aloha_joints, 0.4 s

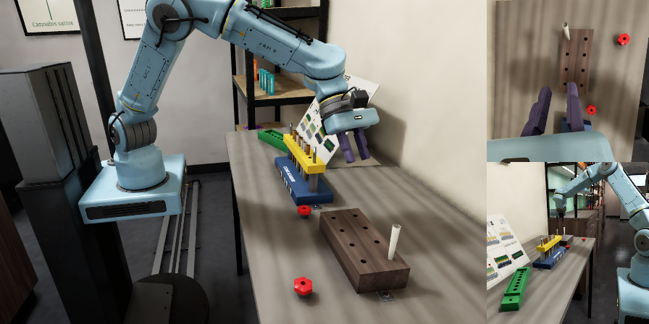R joints 52 38 34 88 -80 61 -110, 565 -386 193, 14 -55 -82, -97 -25 0, 25. Torso joints 509. Base. Camera 295 -897 428, 10 91 -40, 99 -12 -4
[0.906, 0.657, 0.598, 1.531, -1.390, 1.064, -1.925, 0.35, 0.509, 0.000, 0.000, 0.000]

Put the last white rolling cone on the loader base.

[0.959, 0.828, 0.574, 1.263, -1.370, 1.051, -2.131, 0.35, 0.509, 0.000, 0.000, 0.000]
